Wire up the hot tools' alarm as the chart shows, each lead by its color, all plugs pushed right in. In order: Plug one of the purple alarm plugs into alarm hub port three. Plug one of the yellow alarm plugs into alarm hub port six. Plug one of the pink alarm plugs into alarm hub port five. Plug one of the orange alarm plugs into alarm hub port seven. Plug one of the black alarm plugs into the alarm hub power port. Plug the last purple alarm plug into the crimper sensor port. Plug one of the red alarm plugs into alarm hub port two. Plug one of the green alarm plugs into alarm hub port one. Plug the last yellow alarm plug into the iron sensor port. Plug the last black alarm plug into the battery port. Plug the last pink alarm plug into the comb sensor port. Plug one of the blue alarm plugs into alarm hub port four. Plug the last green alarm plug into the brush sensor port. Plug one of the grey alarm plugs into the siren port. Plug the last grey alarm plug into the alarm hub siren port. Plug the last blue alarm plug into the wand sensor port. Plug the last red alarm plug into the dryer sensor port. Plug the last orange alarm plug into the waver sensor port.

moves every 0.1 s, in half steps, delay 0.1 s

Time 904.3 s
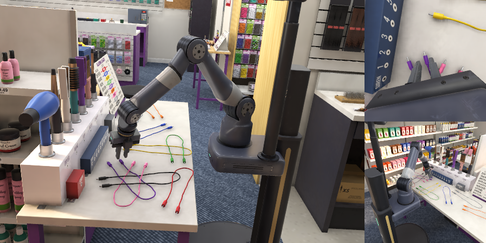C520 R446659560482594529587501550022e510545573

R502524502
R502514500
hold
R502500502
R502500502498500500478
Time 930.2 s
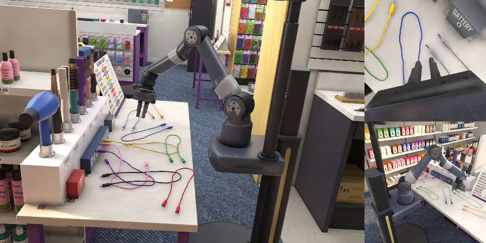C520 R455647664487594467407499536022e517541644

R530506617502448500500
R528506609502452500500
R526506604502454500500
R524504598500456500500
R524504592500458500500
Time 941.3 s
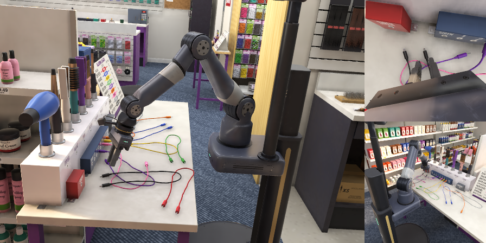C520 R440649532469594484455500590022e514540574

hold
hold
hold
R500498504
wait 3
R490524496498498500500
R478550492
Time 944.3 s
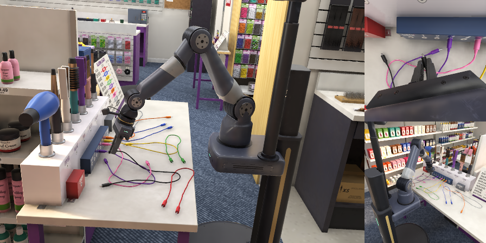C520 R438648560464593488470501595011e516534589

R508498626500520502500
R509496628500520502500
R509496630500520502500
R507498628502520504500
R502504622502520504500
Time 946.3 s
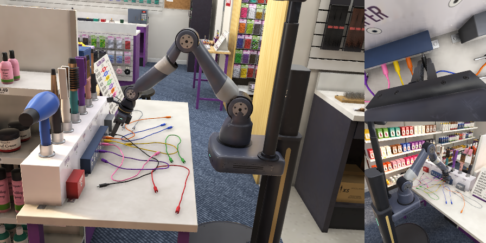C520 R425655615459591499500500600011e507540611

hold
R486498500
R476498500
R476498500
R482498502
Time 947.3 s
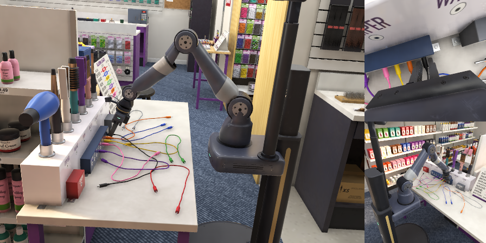C520 R423655615459591499499500600022e506541611

hold
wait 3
R504500498
hold
R502498500
hold
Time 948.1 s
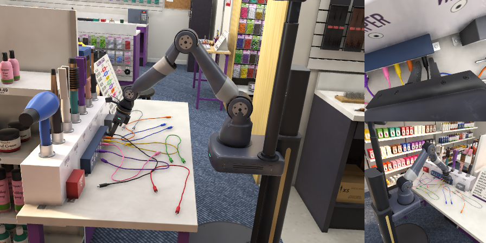C520 R423655615459591499499500600022e506541611

hold
R526472499
R550448495500502500500
R555442473500510500500
R547456443500518498500
R524480416500526496500
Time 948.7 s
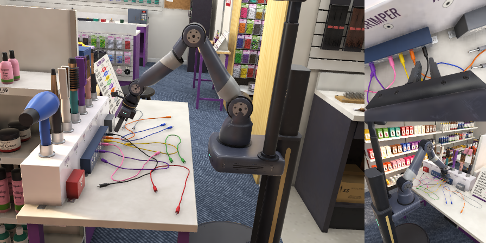C520 R434645609459591502507501600022e517531607

R502502402500532496500
R492512398500536496500
R492510402498534496500
R494508406498532498500
R494508412498530498500
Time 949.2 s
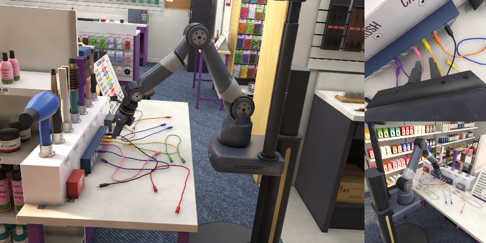C520 R433646584465593512534500594022e514535591

R494508414498528498500
R494508420496526498500
R496508422496526498500
R497506428498524498500
R499502454498516500500
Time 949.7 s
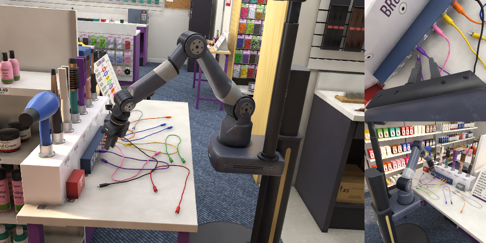C520 R431649561471594519557501582022e509543577

hold
hold
hold
R500500502
hold
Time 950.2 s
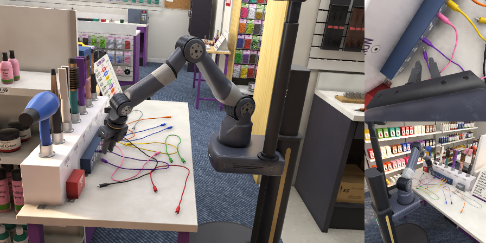C520 R431649557472594520561502579022e509544576

R496512506500502500500
R488536512500504500500
R484550514500504500500
R490550510500504500500
R496536506
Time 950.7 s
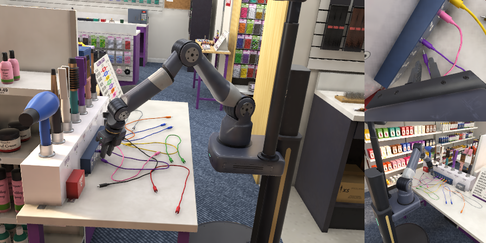C520 R428658559473594521563501578022e504550575

R500522504
R502508502
hold
hold
R502500500500500500478
hold
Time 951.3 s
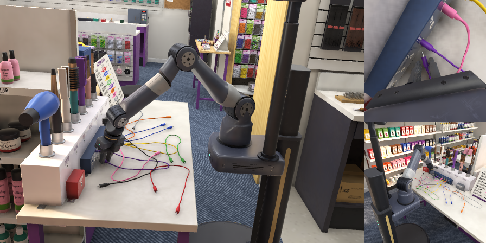C520 R428662560472594521563501577022e502552575

hold
hold
hold
hold
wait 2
R520486486
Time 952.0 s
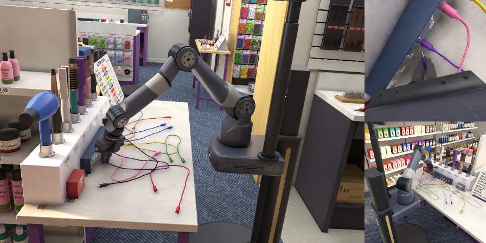C520 R428662559473594521563501577011e502552575

R536466475
R532436487500496500500
R516418512500490500500
R505428554500478500500
R500446590500466498500
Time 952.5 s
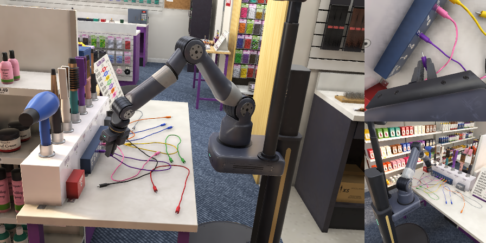C520 R434648558471594519559502581011e512540579

R496458608500458498500
R496466612500456500500
R496468614500456500500
R494468612502456500500
R488472606502458500500
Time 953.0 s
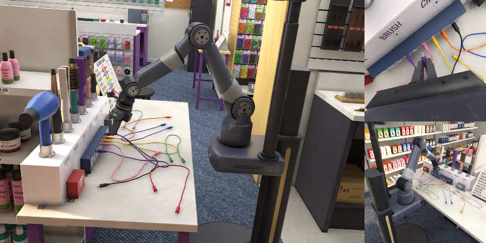C520 R432638588466594507523501597011e519531598

R480480592500462500500
R463494557500476500500
R452508525502490502500
R456510505
R466504501500498500500
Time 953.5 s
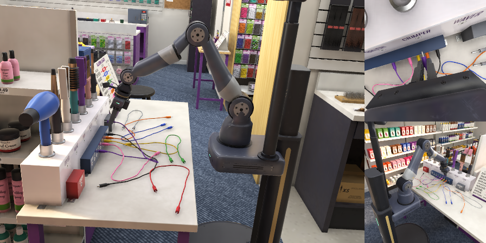C520 R423636604465594500500500600011e513534605

R476500498
R482498500
R486498500
R488498500
R492498500
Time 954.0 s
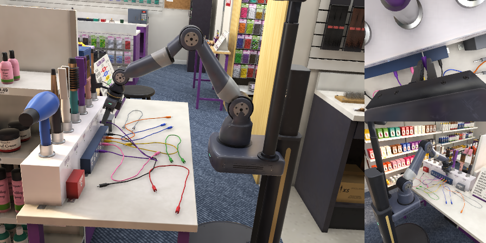C520 R417636604465594499500501600011e509537605

hold
R500498500
hold
hold
R492498500
R484498500
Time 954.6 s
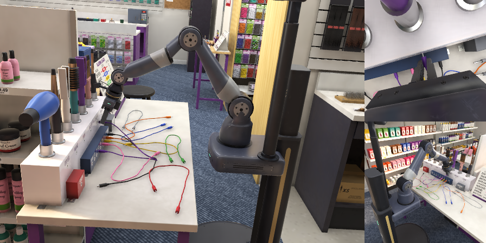C520 R416636604466594499500501600011e509538605

R478498500
R478498500
R478498500
R486498500
R494498500
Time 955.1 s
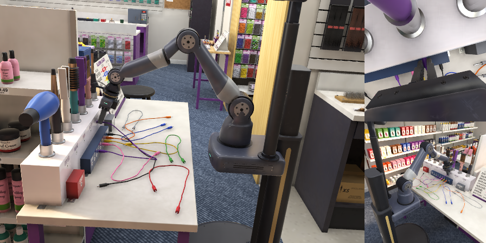C520 R414636604467594499500501600011e507540605

R500498500500500506511
hold
hold
hold
R504498502
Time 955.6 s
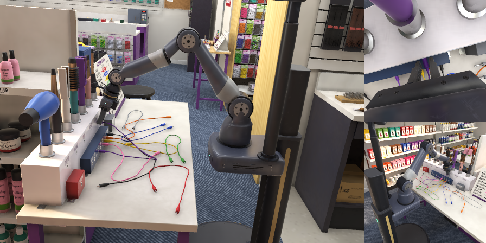C520 R413636604465594499500501600022e507539605

hold
hold
hold
R532480501
R562464495500496500500
R581470470500482500500
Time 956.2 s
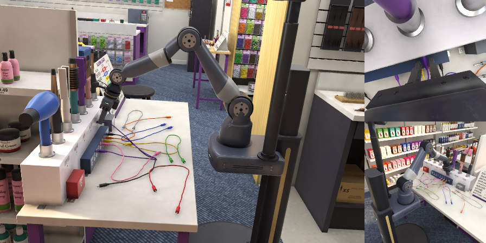C520 R418633604465594499499500600022e514534605

R585492440500464500500
R576508416500450500500
R570514401500440498500
R564518397500438498500
R564520397500438500500
